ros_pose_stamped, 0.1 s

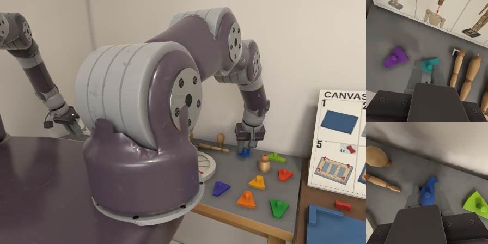R 694 -238 25, 44 16 -88, 37 -93 1, 31. L 546 469 66, 46 1 -89, 2 -100 0, 22. Base. Camera -139 -314 383, 89 36 -29, 37 -93 -2
right_pose: {position: {x: 0.6944, y: -0.2377, z: 0.0254}, orientation: {x: -0.953, y: -0.183, z: -0.238, w: 0.040}}
right_gripper: {position: 0.0307}
left_pose: {position: {x: 0.5459, y: 0.4687, z: 0.0657}, orientation: {x: -0.972, y: -0.012, z: -0.234, w: 0.003}}
left_gripper: {position: 0.0224}
base: {forward: 0.0000, left: 0.0000, turn_left: 0.000}

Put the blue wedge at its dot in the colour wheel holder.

right_pose: {position: {x: 0.6945, y: -0.2378, z: 0.0254}, orientation: {x: -0.953, y: -0.182, z: -0.238, w: 0.040}}
right_gripper: {position: 0.0000}
left_pose: {position: {x: 0.5462, y: 0.4686, z: 0.0655}, orientation: {x: -0.972, y: -0.012, z: -0.234, w: 0.003}}
